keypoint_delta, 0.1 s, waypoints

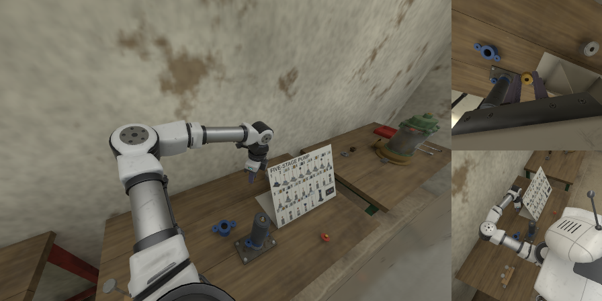R 115 488 438, -1 100 1, 50 0 87, 24. Base. Camera 729, 0 61 79, 100 0 0

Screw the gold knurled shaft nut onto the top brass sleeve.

R508488423512499517489499477 B500501500
